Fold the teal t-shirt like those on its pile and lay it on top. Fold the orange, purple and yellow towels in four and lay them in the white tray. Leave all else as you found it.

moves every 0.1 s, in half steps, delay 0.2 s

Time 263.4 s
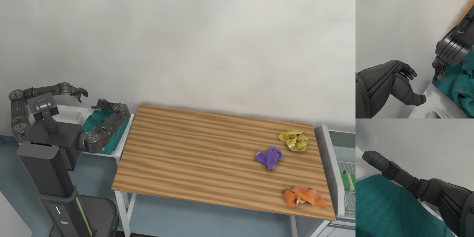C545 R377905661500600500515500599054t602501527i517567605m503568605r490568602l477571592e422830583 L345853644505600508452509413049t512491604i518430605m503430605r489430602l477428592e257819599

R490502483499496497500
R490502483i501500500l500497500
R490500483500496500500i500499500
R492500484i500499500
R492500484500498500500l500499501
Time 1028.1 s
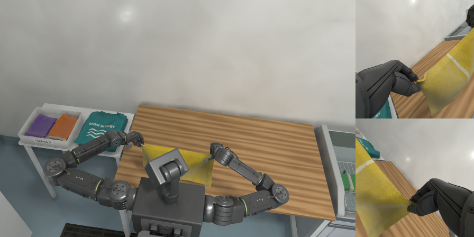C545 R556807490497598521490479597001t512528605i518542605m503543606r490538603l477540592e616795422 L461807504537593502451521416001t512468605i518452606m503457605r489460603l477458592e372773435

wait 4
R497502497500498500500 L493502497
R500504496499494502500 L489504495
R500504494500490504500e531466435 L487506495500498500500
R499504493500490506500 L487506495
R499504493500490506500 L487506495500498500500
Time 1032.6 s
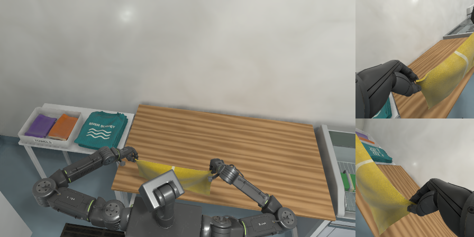C545 R554813468489598519481479596002t512528605i518542605m503543606r490538603l477540592e617795393 L454814483537593503454521414001t512468605i518452606m503457605r489460603l477458592e367779412

R494556500e512534466 L494554500e508550523
R494554500e512536466 L494554500e508552523
R494552500e511536468 L494552498e508550523
R494550500e511536468 L494552498e508550523
R494542500e510534470 L494544500e508548523
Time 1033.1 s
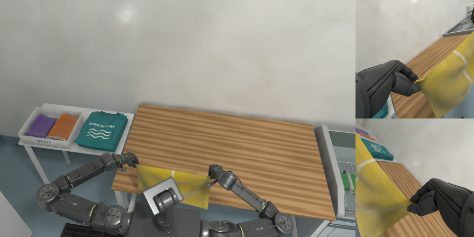C545 R554826468489598519481479596002t512528605i518542605m503543606r490538603l477540592e617806392 L454826483537593503454521414001t512468605i518452606m503457605r489460603l477458592e367790412

R494528500e512520470 L494528500e507538525
Le508520523
hold
hold
hold
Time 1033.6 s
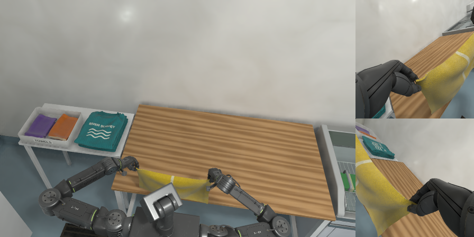C545 R554833468489597520481479596002t512528605i518542605m503543606r490538603l477540592e617815393 L454833483537593503454521414001t512468605i518452606m503457605r489460603l477458592e367799412

hold
hold
hold
hold
hold
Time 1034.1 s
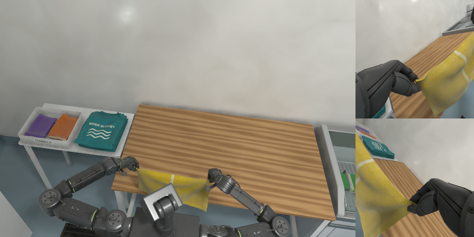C545 R554833468489598519481479596002t512528605i518542605m503543606r490538603l477540592e617815393 L454833483537593503454521414001t512468605i518452606m503457605r489460603l477458592e367799412

hold
hold
hold
hold
hold
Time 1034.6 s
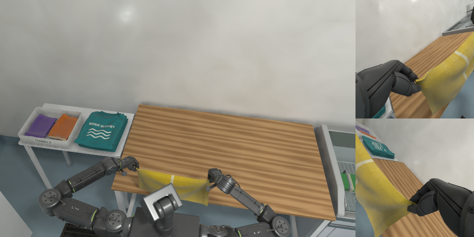C545 R554833468489598519481479596002t512528605i518542605m503543606r490538603l477540592e617815393 L454834483537593503454521414001t512468605i518452606m503457605r489460603l477458592e367799412

hold
hold
hold
hold
B497500500
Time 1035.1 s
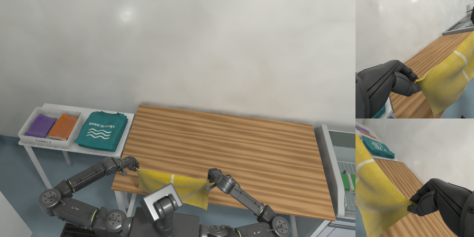C545 R554833468489598519481479596002t512528605i518542605m503543606r490538603l477540592e617815393 L454834483537593503454521414001t512468605i518452606m503457605r489460603l477458592e367799412

B487500501
B475500503
B470500504
B476500503
hold
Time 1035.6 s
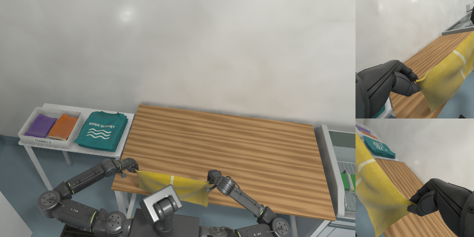C545 R553834464489598519481479596002t512528605i518542605m503543606r490538603l477540592e616815388 L453834479537593502454520414001t512468605i518452606m503457605r489460603l477458592e366799406

hold
hold
hold
hold
hold
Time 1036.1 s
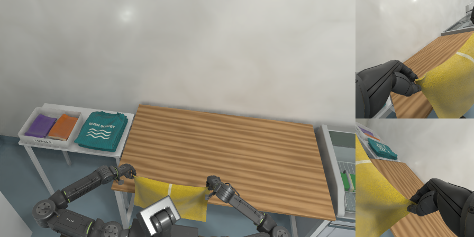C545 R551833457489598519480479596002t512528605i518542605m503543606r490538603l477540592e615815383 L452834472537593503454521414001t512468605i518452606m503457605r489460603l477458592e365799400

hold
hold
hold
hold
hold
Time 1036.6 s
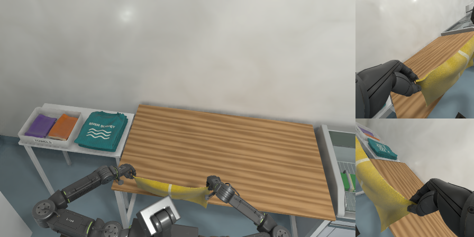C545 R551833456489597520480479596002t512528605i518542605m503543606r490538603l477540592e615815383 L451833471537593503454521414001t512468605i518452606m503457605r489460603l477458592e365799400

hold
R494498498
R494504500 L494504500
R495518502e511500468 L495518502e508514523
R494536500e512518466 L494536500e508532523
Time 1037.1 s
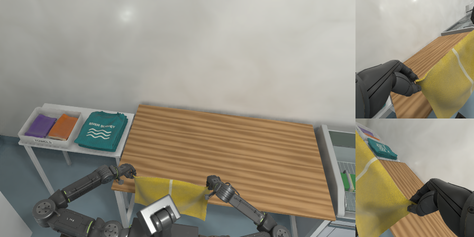C545 R551833457489598519480479596002t512528605i518542605m503543606r490538603l477540592e615815383 L451833471537593503454521414001t512468605i518452606m503457605r489460603l477458592e365799400

R494552498e512532466 L494554498e508546523
R494560498e512540466 L494562498e508554523
R494560500e511544468 L494558500e508556523
R496546500e510536470 L496546500e508550523
R496528500
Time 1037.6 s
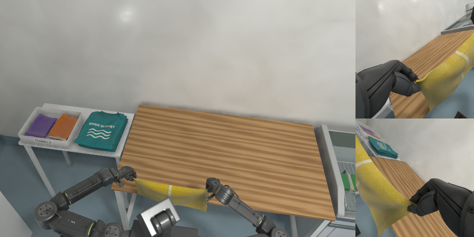C545 R551840457489598519480479596002t512528605i518542605m503543606r490538603l477540592e615821382 L451841471537593503454521414001t512468605i518452606m503457605r489460603l477458592e365805400

hold
L494506498
hold
hold
R494502500
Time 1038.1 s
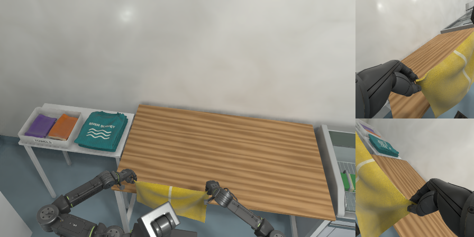C545 R551846457489598519480479596002t512528605i518542605m503543606r490538603l477540592e615828383 L452846471537593503454521414001t512468605i518452606m503457605r489460603l477458592e365812400

hold
hold
hold
hold
hold
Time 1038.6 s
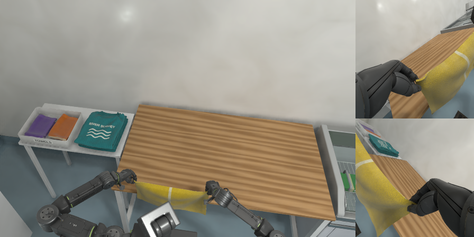C545 R551846457489598519480479596002t512528605i518542605m503543606r490538603l477540592e615828383 L451846471537593503454521414001t512468605i518452606m503457605r489460603l477458592e365812400

hold
hold
hold
hold
hold
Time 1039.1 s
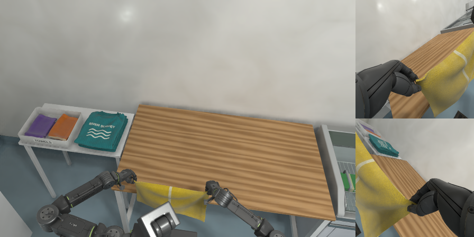C545 R551846457489598519480479596002t512528605i518542605m503543606r490538603l477540592e615828383 L451846471537593503454521414001t512468605i518452606m503457605r489460603l477458592e365812400

hold
hold
hold
hold
B505500500
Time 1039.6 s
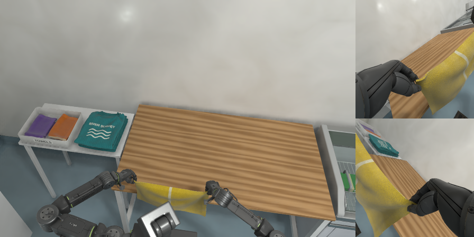C545 R551846457489598519480479596002t512528605i518542605m503543606r490538603l477540592e615828383 L451846471537593503454521414001t512468605i518452606m503457605r489460603l477458592e365812400

B517500500
B530500499
B540500499
B547500499
B550500500
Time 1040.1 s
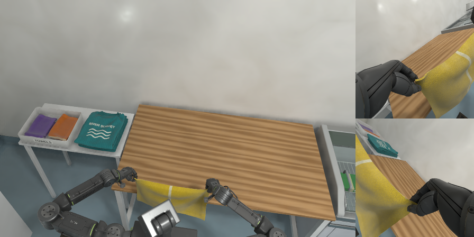C545 R552845462489597520480478596002t512528605i518542605m503543606r490538603l477540592e616828389 L452846476537593504454522414001t512468605i518452606m503457605r489460603l477458592e366812407

B547500500
B541500499
B531500499
B518500500
hold
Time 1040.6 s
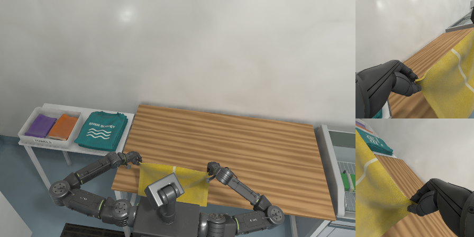C545 R556846489489598519480479596002t512528605i518542605m503543606r490538603l477540592e619828414 L456847504537593503454521414001t512468605i518452606m503457605r489460603l477458592e369812432

hold
hold
hold
hold
hold
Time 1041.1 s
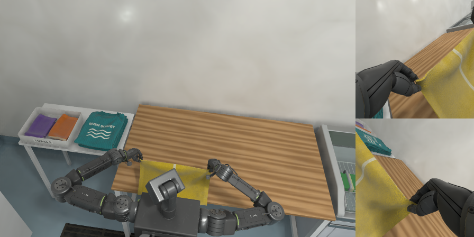C545 R556845492489597520480478596002t512528605i518542605m503543606r490538603l477540592e620828418 L457846506537593503454521414001t512468605i518452606m503457605r489460603l477458592e370812436

hold
hold
hold
hold
hold
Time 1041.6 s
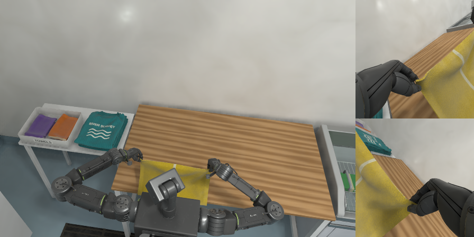C545 R556846493489598519480479596002t512528605i518542605m503543606r490538603l477540592e620828418 L457846507537593503454521414001t512468605i518452606m503457605r489460603l477458592e370812436

R496500500
L494500500
R495502502 L495504502
R496512514 L496512514
R498524525498500499500 L498522525497500501500
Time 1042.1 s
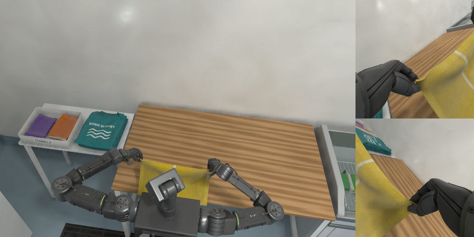C545 R557846493489598519480479596002t512528605i518542605m503543606r490538603l477540592e620828418 L457847508537593503454521414001t512468605i518452606m503457605r489460603l477458592e370812436

R501530533496500498500 L498528532
R502532536 L499530534497500501500
R501532535496500498500 L499532534497500501500
R501532535 L500530532
R501532535498500499500 L501530533497500501500
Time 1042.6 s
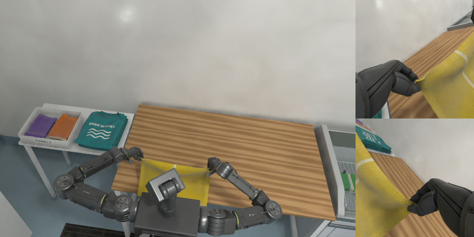C545 R557850498490598518480480596002t512528605i518542605m503543606r490538603l477540592e619830421 L457850512536593502454520413001t512468605i518452606m503457605r489460603l477458592e371812441

R502532536498500499500 L501530535497500501500
R502532536496500500500 L501532535497500503500
R502532536 L499532534
R501530535 L499530534
R501530535498498499500 L499530534497500501500
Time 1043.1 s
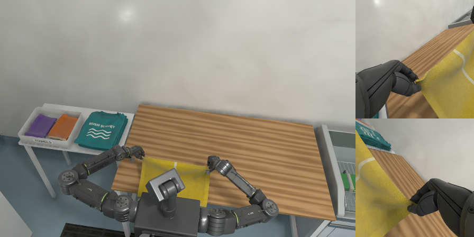C545 R559856505490598516480482596002t512528605i518542605m503543606r490538603l477540592e616834424 L458856519535594500454518413001t512468605i518452606m503457605r489460603l477458592e374814447

R501530535 L500532532
R501532533 L500532532500500500500
R500534530 L500534532
R500534530 L500534532
R501532529503502499500 L500534532
